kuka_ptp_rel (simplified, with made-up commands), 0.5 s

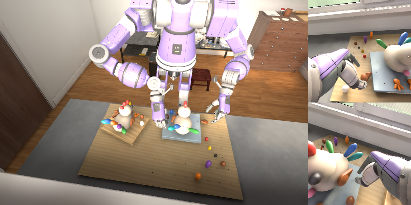R joints 76 38 -101 114 13 -59 108, 421 -18 61, 0 33 -94, 100 -2 0, 4, tips 15 34 124, 16 60 125, 6 44 74, -10 41 66. L joints -8 43 -4 132 25 -59 62, 339 213 74, 4 -44 -90, -94 -33 12, 36, tips 15 -12 124, 15 -82 125, 7 -44 74, -10 -40 66. Torso joints 498. Base. Camera 911 -11 728, -69 -10 -72, -14 99 0

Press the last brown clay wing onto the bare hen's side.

R: PTP_REL {A1 0.01, A2 -0.06, A3 0.00, A4 -0.06, A5 0.04, A6 0.00, A7 -0.01}
R: GRIP(3.5)
L: PTP_REL {A1 -7.39, A2 -13.75, A3 -1.30, A4 2.01, A5 -25.94, A6 4.54, A7 4.31}
L: GRIP(36.2)
